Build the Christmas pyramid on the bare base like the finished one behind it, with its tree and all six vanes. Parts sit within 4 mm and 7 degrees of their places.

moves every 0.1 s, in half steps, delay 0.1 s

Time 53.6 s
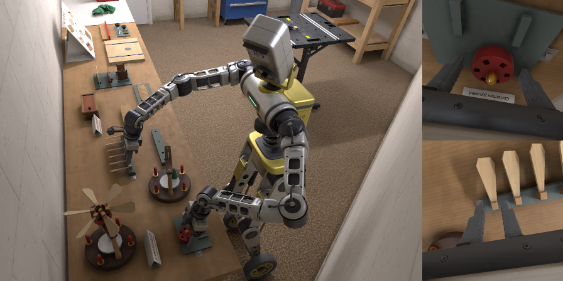C542 R417753498478597492467500594025e473694559 L486769416467594490529500404085e569699396

L498504500
L498502500500498500460
L500500500500498500460
L500500500500500500460
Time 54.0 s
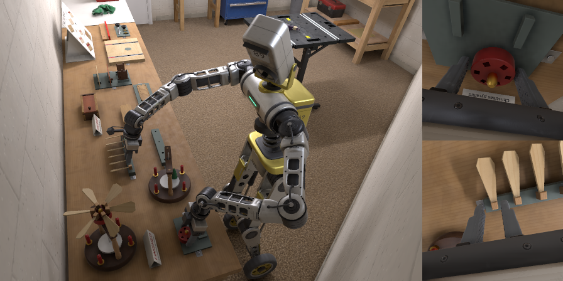C542 R417753498478597492467500594025e473694559 L486770416467594490530500405061e569700397

L500500500500500500490
L500498500500500500490
L500486500500500500490
L499468504
L494446520500502500500
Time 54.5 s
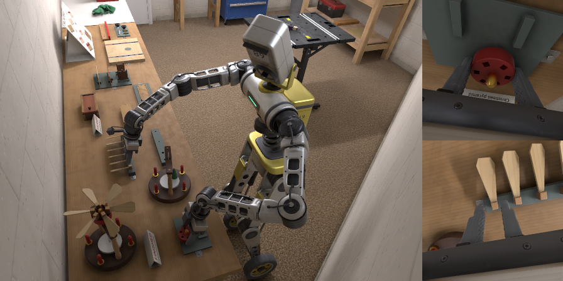C542 R417753498478597492467500594025e473694559 L486769416467594490530500405060e569700396

L489426537500504500500
L483414553500506500500
L479408566500506500500
L477406572500508500500
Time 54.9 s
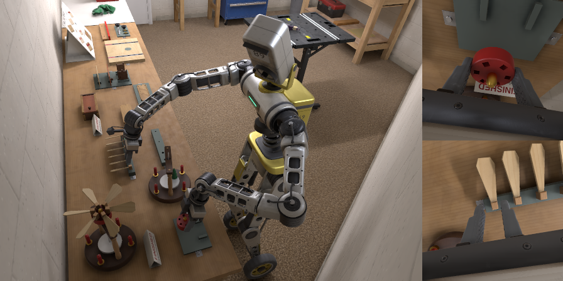C542 R417753498478597492467500594025e473694559 L483755423467594491527500404060e566697396

L477406572500508500500e441476513
L479406572500508500500e434468518
L479408572500506498500
L477412572500506500500
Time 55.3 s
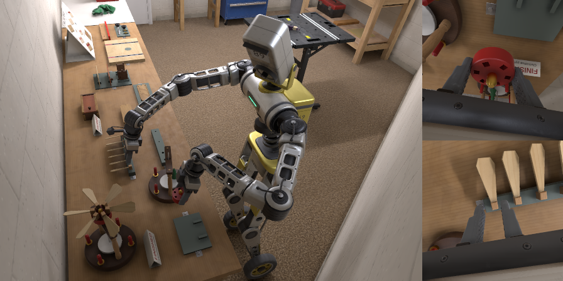C542 R417753498478597492467500594025e473694559 L478734439466594492522500402060e553692399

L475418575502508500500
L475436577502508500500
L472454582500506500500
L469476586500506500500
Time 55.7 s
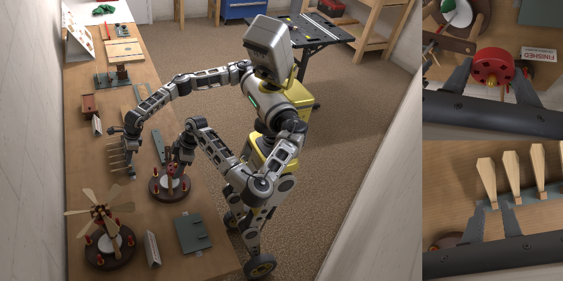C542 R417753498478597492467500594025e473694559 L473717455467594495517500401060e538686406

L470494588500506502500
L472506582500506502500
L476512569e459498548
L485512544500502500500e476498530
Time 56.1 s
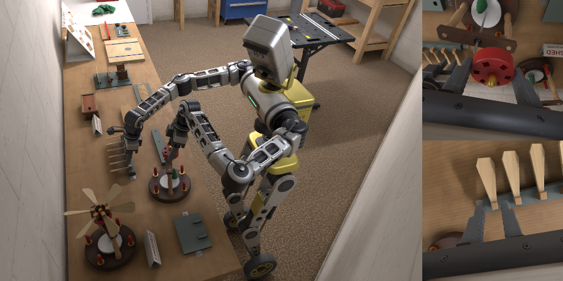C542 R417753498478597492467500594025e473694559 L467715473466594496512500401060e524684418

L494512522500502500500e490502512
L497508507e498506502
hold
hold
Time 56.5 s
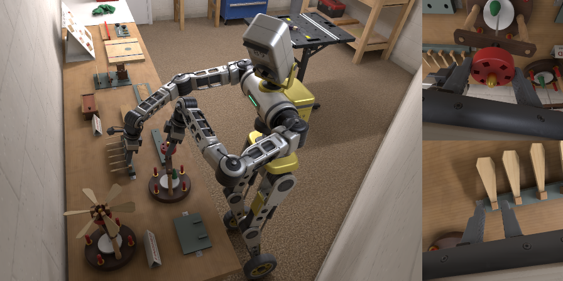C542 R417753497478597492467500594025e473694559 L464717479466594496511500401060e521684423

hold
L500506498
L500512498
L500514498500498500500
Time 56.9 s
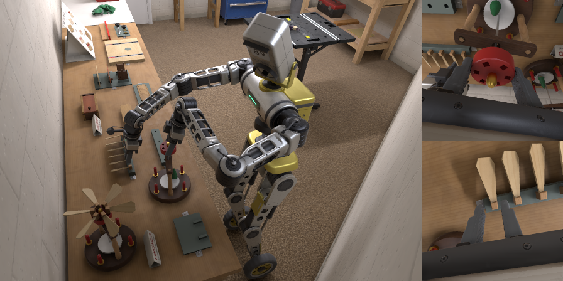C542 R417753498478597492467500594025e473693559 L464717479466594496511500401060e521685422

L500510500
L500508500
L500510500
L500512500
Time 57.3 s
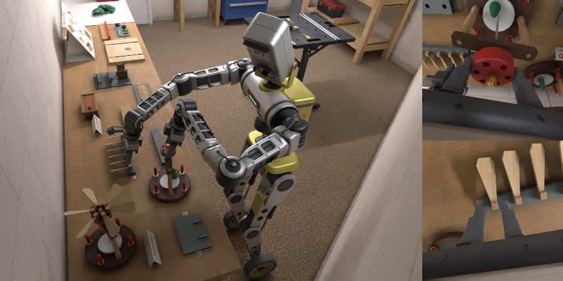C542 R417753498478597492467500594025e473693559 L464720479466594496512500401060e521686422

L500514500
L500514500
L500514500
L500510500
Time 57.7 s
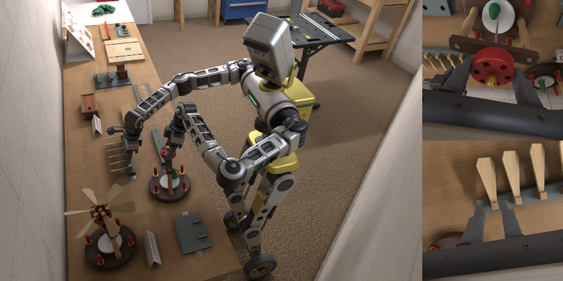C542 R417753498478597492467500594025e473693559 L464723479466594496512500401060e521688422

hold
hold
R500508500 L500502500500500500516
R500516500 L502500500
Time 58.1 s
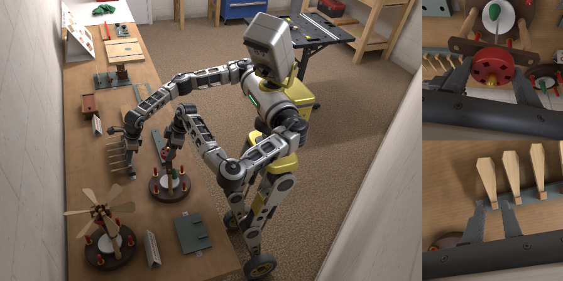C542 R417753498477597492467500594025e473694559 L464724479466594496512500401060e521688422

R500528500 L506484499
R500536500 L514462499
R500538500 L522442499502496502500
R500534500 L528434496509490502500
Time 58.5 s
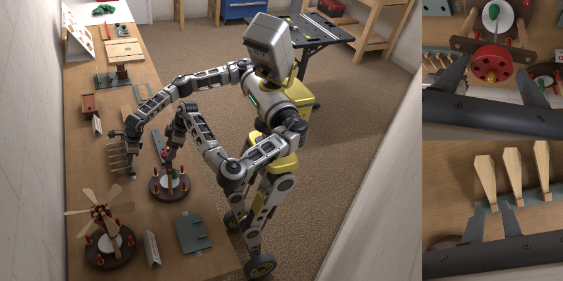C542 R417758498478597492467500594025e474696558 L466720479466594496512500401076e521687422

R500524500 L529442484525472503500
R500514500 L529458471542456503534
L530472461554442503500
R500502500 L530478457560436502500
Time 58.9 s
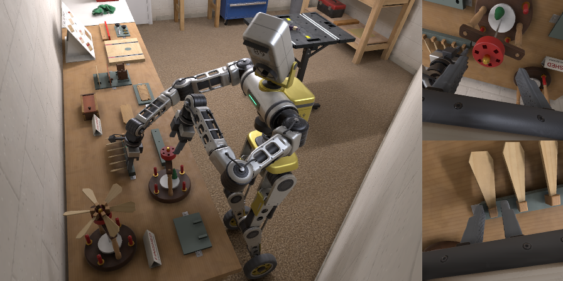C542 R417764498478597492467500594025e475698557 L472708476463593505531518406078e527685416

L529478455565434498500e584528441
L529478455566436494500e596524441
L529478453567438488500
L529478455568442483500
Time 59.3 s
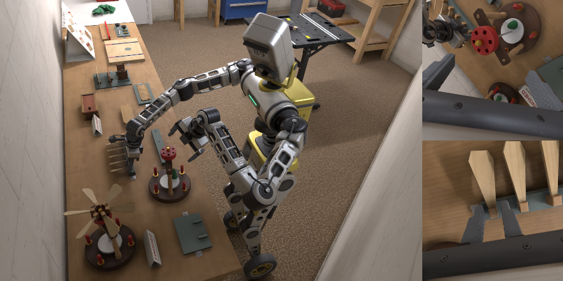C542 R417764498478597492467500594025e475699557 L478703466455585528567553448110e545691403

L529478455571444479500
L529476453571446477500
L531476453572450472500
L531476453573454470500
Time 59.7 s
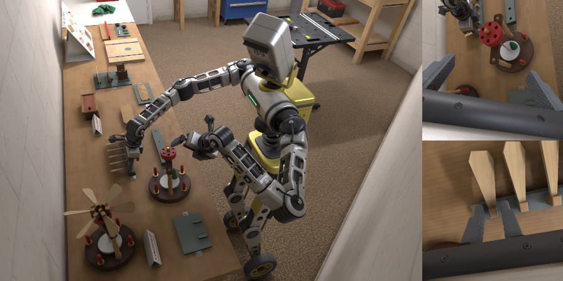C542 R417764498478597492467500594025e475699557 L485698456449571549584553511110e567694396

L529476453571458467500
L526476458565464468500
L520482469550476475500
L512490481533486483500
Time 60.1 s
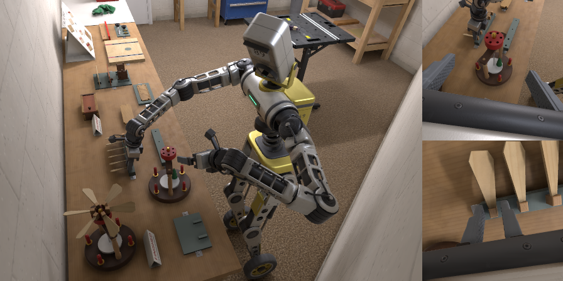C542 R417764498478597492467500594025e475699557 L492693446444551566580511559110e591686395

L506496491
L502498498503498497500
hold
hold
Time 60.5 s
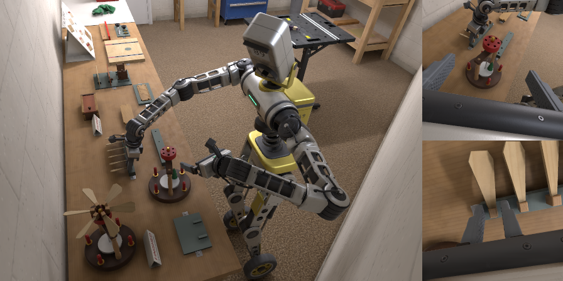C542 R417764498478597492467500594025e475699557 L493692444444547568577500563110e593685395

R500500500500500500474
hold
hold
hold
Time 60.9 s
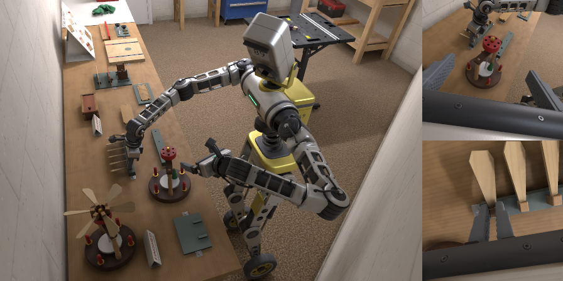C542 R417764497478597492467500594011e475699557 L493692444444547568577500563110e593685395

R500498500
R500488500
R500472500
R500446500500498500500
R502428500500496500500
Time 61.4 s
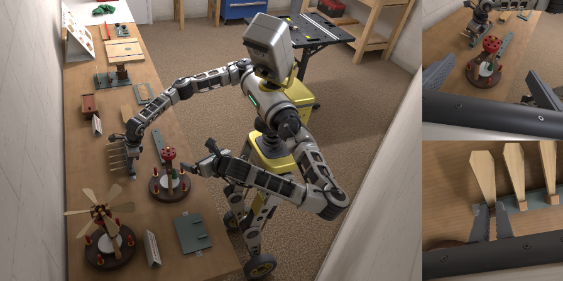C542 R417761498478597492467500594011e474697558 L493692444444547568577500563110e593685395

R503408497500492500500
R505394497500490500500
R507386496500488500500
R507384496498486500500
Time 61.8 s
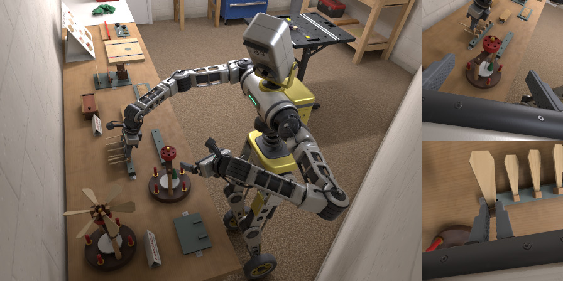C542 R418743497477597491462500593011e472689561 L493692444444547568577500563110e593685395

R507384496500486502500
R507384496500488502500
R516396490500488502500
R527412484500488500500
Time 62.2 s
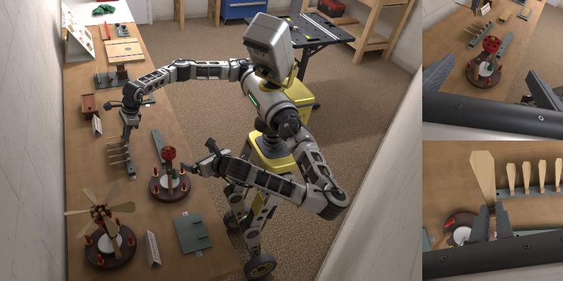C542 R420718497477597488453500588011e472676562 L493692444444547568577500563110e593685395

R545436472500488500500
R560456465498488502500
R575478457498490502500
R584492451500490500500
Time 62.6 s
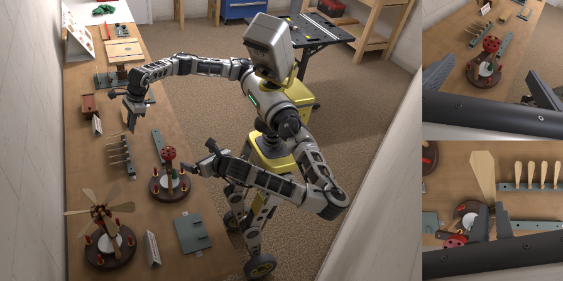C542 R429703491477596486446500584011e472669561 L493692444444547568577500563110e593685395

R591500448500490500500
R591502448500490502500
R584506451500492502500
R571512458500494500500
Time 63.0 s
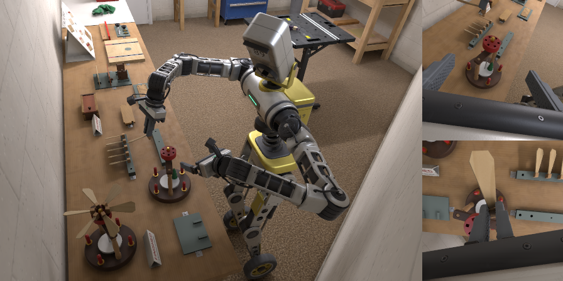C542 R448702481477596484440499580011e473669558 L493692444444547568577500563110e593685395

R547526472500496498500
R526536486500496500500
R509534496
R502524500
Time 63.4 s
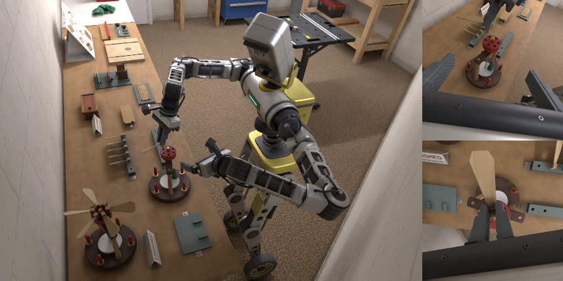C542 R459707475477596483437499577011e474671554 L493692444444547568577500563110e593685395

R498512500
hold
hold
R500500500
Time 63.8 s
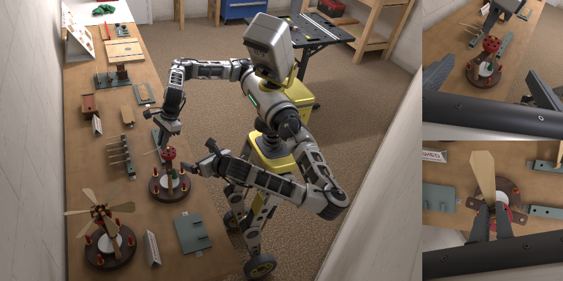C542 R459710475477596483436499577011e474672554 L493692444444547568577500563110e593685395

Le496514499
R500506500500500498500
R500510498
R500510498
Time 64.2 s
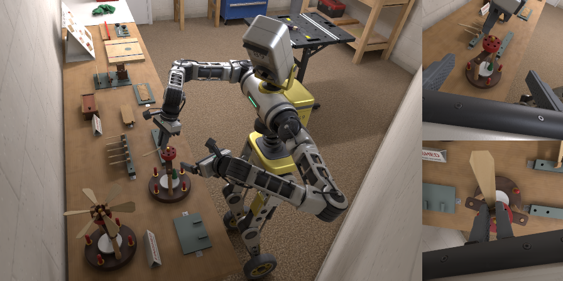C542 R459711474478596483436499577011e474674554 L493692444444547568577500563110e592687395

R502510500
R500510500
R498512500500502500500
R500512500
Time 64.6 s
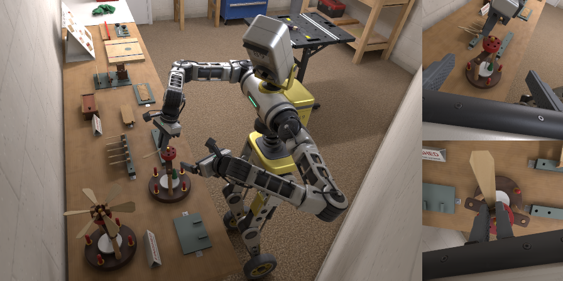C542 R459713474478596483437499577011e474675554 L493692444444547568577500563110e592686395

R500512500
R500510500
R500508500
R500504500
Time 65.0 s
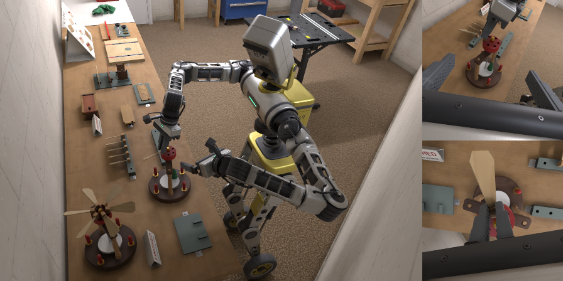C542 R459715474478596483437499578011e473676554 L493692444444547568577500563110e592686395

hold
hold
R500500500500500500510
R500500500500500500505
hold
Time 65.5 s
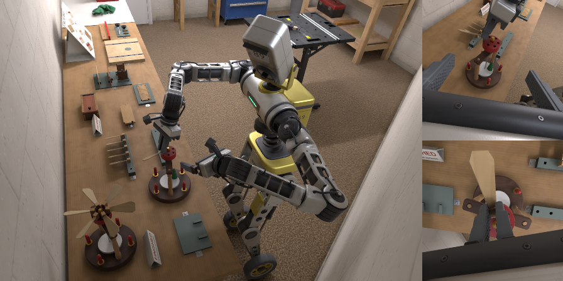C542 R459716474478596483437499578019e473676554 L493692444444547568577500563110e592686395

hold
R500492500
R500480500
R497464503
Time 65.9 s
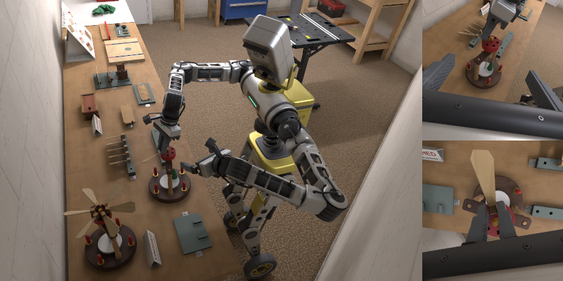C542 R459715474478596483437499578016e473676554 L493692444444547568577500563110e592686395

R488450511
R469454525500504500500
R444470545500508498500
R423488561500508498510
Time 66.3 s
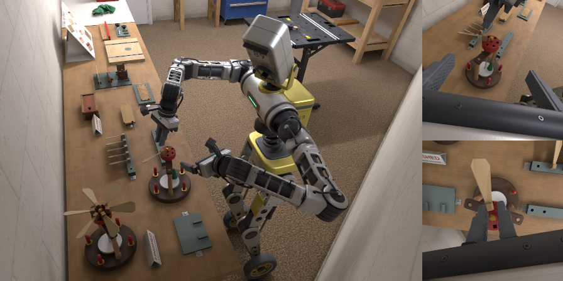C542 R456706477478596483438499578016e474671556 L493692444444547568577500563110e592686395

R411496572500510498500
R409504573502512500500
R413514570502512500500
R423532561500512498500
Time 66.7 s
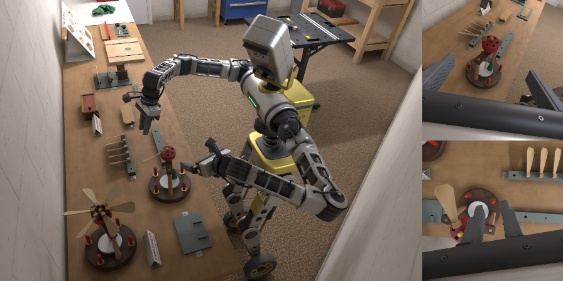C542 R438705491478596485444500583026e472672565 L493692444444547568577500563110e592686395

R435554551500512498500
R449578538502512500500
R461598527502514500500
R468610521500514500500
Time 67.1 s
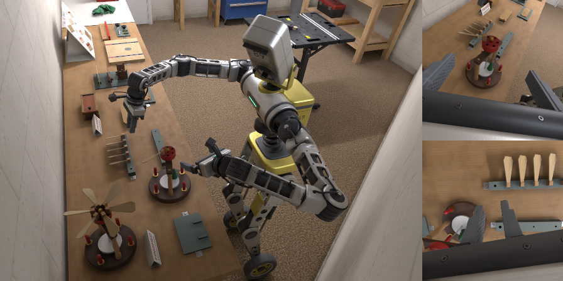C542 R422718502478597488453500588026e471680570 L493692444444547568577500563110e592686395

R471614518500514500500
R473614518500514500500
R477608515500514500500
R480596512500510500500
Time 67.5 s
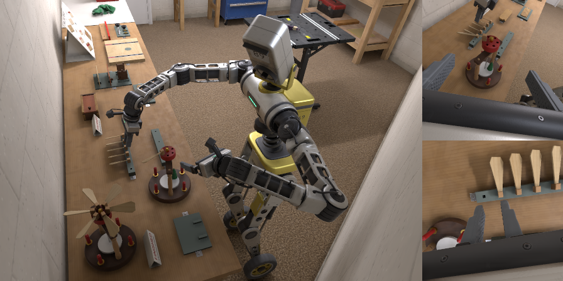C542 R417740506478597490461500592026e471688570 L493692444444547568577500563110e592686395

R488580509500506500500
R493564504500504500500
R496552501
R500540500
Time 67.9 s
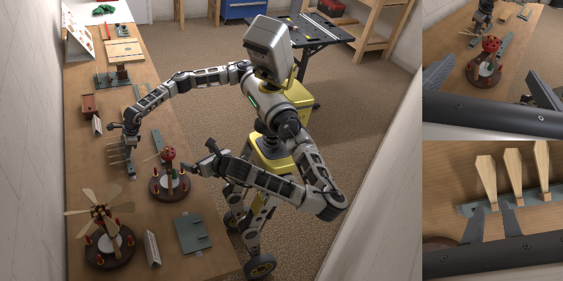C542 R414758508478597492466500594026e472697567 L493692444444547568577500563110e592686395

R502526500
R500512500
R500504500
R500502500
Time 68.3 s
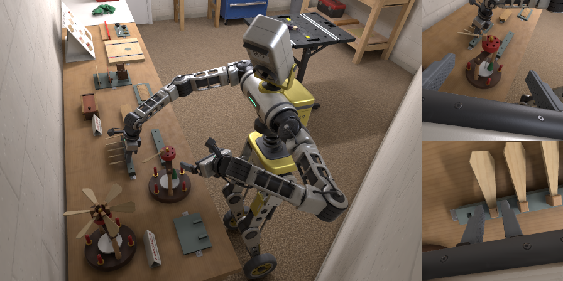C542 R413764508477597492467500594026e473700566 L493692444444547568577500563110e592686395

hold
hold
R500500500500500500474
hold
hold
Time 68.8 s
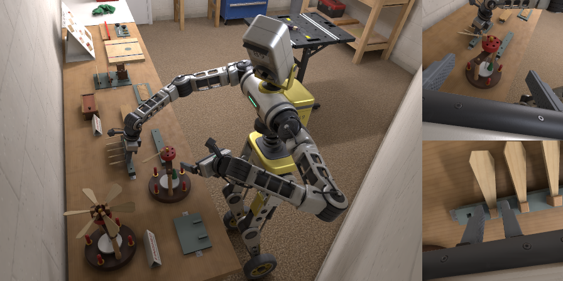C542 R414764508477597492467500594011e473700566 L493692444444547568577500563110e592686395

hold
R500492500
R500478500
R500452500500502500500
R504428499500506500500
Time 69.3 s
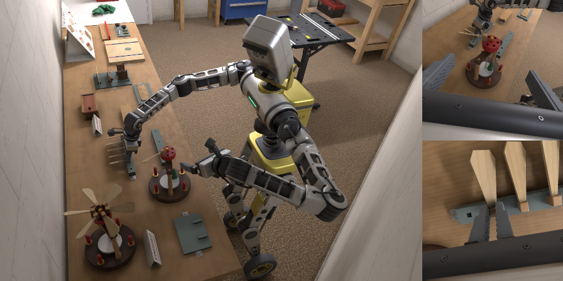C542 R413761508477597492467500594011e472697567 L493692444444547568577500563110e592686395

R511412496502512498500
R516396490501520496500
R520384488501526496500
R524380487501528496500
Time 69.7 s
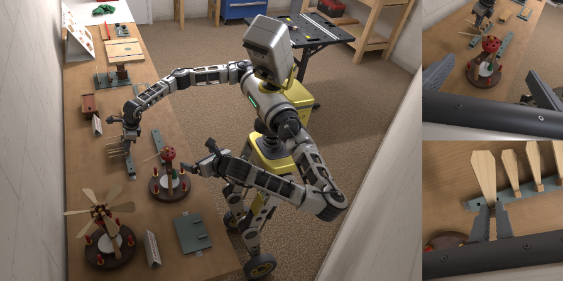C542 R416741507478597494478500597011e471687567 L493692444444547568577500563110e592686395

R524380489503528495500
R524380487503528497500
R529390484503528497500
R540408475502528498500
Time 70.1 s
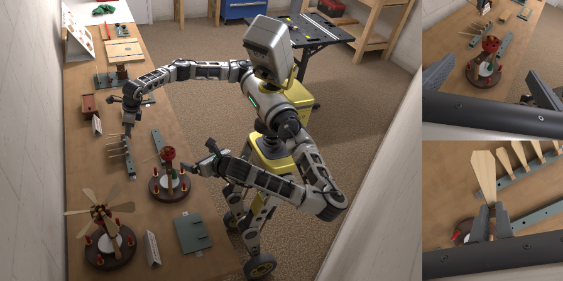C542 R421715504480598501499499600011e472674562 L493692444444547568577500563110e592686395

R552434464502528498500
R566460455502526500500
R579480446502524500500e511478467
R585494439502524500500e517468464
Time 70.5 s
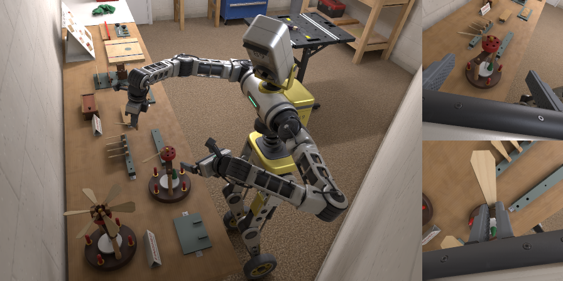C542 R432703498481598505516498599011e474669557 L493692444444547568577500563110e592686395

R587502438502522500500e518470459
R582508444502522500500e519474457
R566518455502518500500e517484466
R543532472500510500500
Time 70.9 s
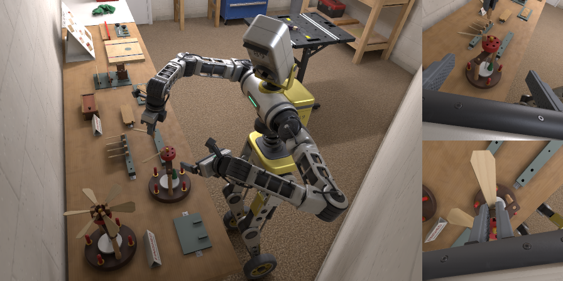C542 R450703485482598510533497594011e478663548 L493692444444547568577500563110e592686395

R524538487500504498500
R509532496500502498500
R502520498
R500508500
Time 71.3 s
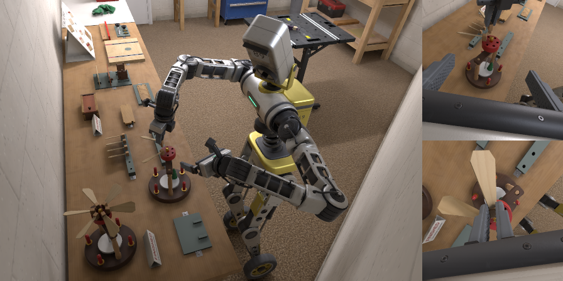C542 R457710481483598511538496593011e478664546 L493692444444547568577500563110e592686395

hold
hold
hold
R500504498503496503500
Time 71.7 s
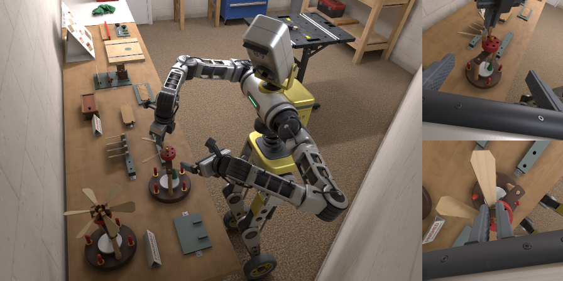C542 R457711481483598511538496593011e478665546 L493692444444547568577500563110e592686395

R499508496506492507500
R502510498505492505500
R502508500
R500508500
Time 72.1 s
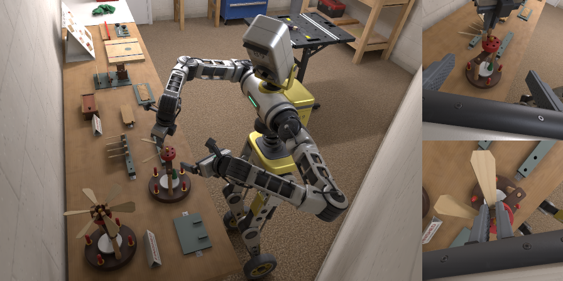C542 R457713481479597513533494594011e478665545 L493692444444547568577500563110e592686395

R500510500
R500512500
R500514500
R500512500
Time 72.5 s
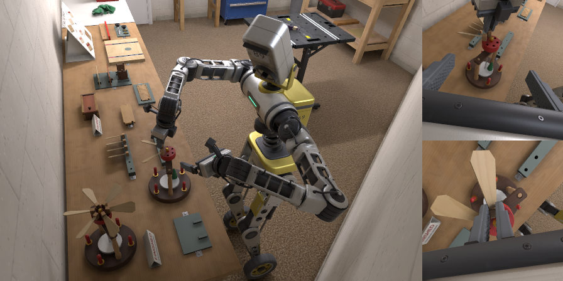C542 R457715481480597513534494594011e478666545 L493692444444547568577500563110e592686395

R500508502
R500504502
hold
hold
R500500500500500500510
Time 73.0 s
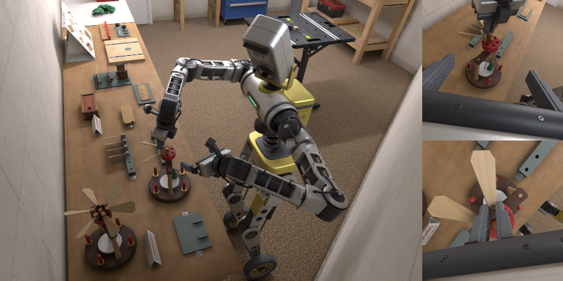C542 R457716481480597513534495594011e478667545 L493692444444547568577500563110e592686395

R500500500500500500505
hold
hold
R500492498
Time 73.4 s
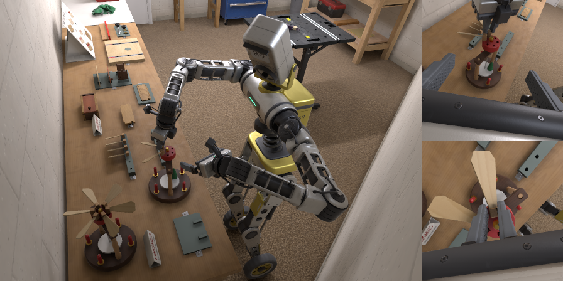C542 R457716481480597513534495594016e478667545 L493692444444547568577500563110e592686395

R498480498
R494464501
R488452509500498500500
R471454525500492500500
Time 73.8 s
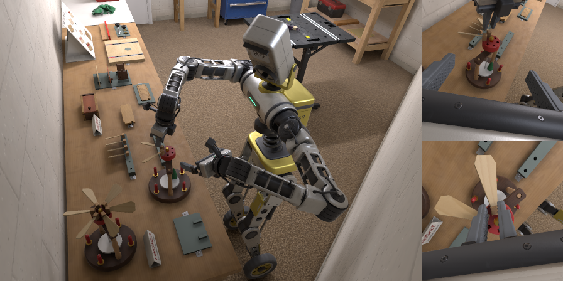C542 R455709482479597513533495594016e479664545 L493692444444547568577500563110e592686395

R446470546498486498500
R428486564498480498510
R418496575498476498500
R418508575498476498500
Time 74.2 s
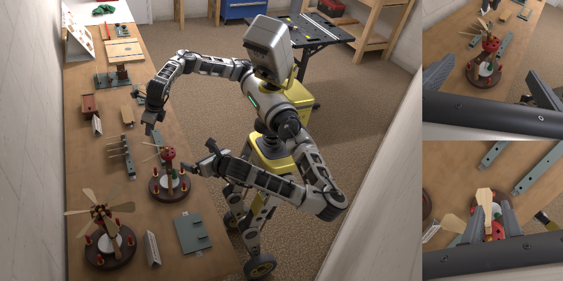C542 R441705494479597509520496598026e475663557 L493692444444547568577500563110e592686395

R423522570498476498500
R431542562498474500500
R439564552498474500500
R448582542498474500500
